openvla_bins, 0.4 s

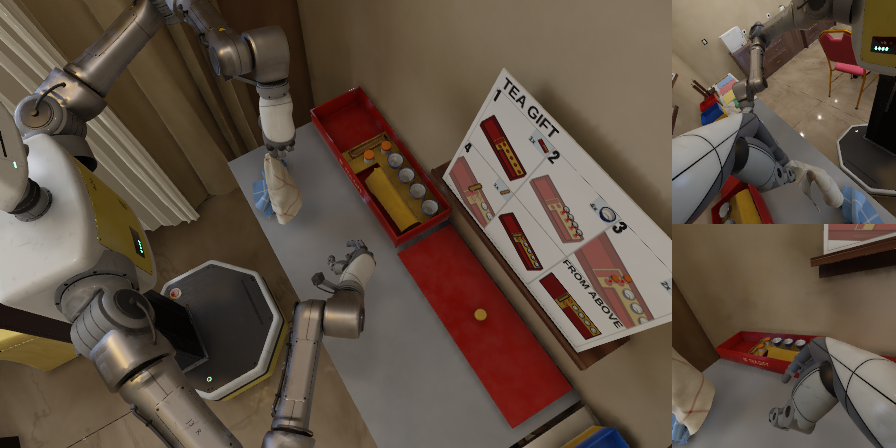R 13 68 1045, -40 -22 89, 78 -59 20, 24, tips 14 22 134, 16 79 135, 7 47 80, -11 44 71. L -140 -168 965, -9 29 95, -24 -94 26, 0, tips 17 -42 135, 19 -57 136, 7 -48 67, -11 -46 60. Base. Camera 1169, -6 -39 -92

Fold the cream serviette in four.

128 128 128 128 128 128 59 128 128 128 128 128 128 128 128 128 128 128 128 122 131 128 140 141 167 0 128 128 128 128 128 128 128 128 128 128 128 128 128 128 128
